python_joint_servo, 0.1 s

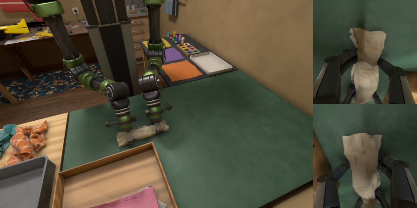R joints -31 -5 108 -21 -69 -147, 451 -44 17, 0 0 -100, -100 2 0, 46, tips 0 -36 146, 12 27 147, -12 27 147. L joints -24 -9 112 -16 -67 -156, 448 91 17, 0 0 -100, 100 -1 0, 30, tips 0 25 146, 12 -21 147, -12 -23 147. Torso joints 613. Base. Camera 861 -24 600, -69 20 -70, 32 95 -4
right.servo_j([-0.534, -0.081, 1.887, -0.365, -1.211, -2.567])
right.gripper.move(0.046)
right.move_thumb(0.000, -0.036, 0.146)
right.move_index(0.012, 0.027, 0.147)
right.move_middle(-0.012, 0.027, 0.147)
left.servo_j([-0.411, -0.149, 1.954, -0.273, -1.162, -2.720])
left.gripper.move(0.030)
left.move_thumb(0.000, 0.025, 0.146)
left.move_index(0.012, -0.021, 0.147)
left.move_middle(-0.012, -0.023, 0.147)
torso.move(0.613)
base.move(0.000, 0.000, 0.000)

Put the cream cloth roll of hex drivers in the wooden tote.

right.servo_j([-0.534, -0.082, 1.886, -0.365, -1.207, -2.567])
right.gripper.move(0.029)
right.move_thumb(0.000, -0.035, 0.146)
right.move_index(0.012, 0.021, 0.147)
right.move_middle(-0.012, 0.022, 0.147)
left.servo_j([-0.411, -0.148, 1.954, -0.272, -1.162, -2.720])
left.gripper.move(0.022)
left.move_thumb(0.000, 0.024, 0.145)
left.move_index(0.012, -0.015, 0.146)
left.move_middle(-0.012, -0.017, 0.146)
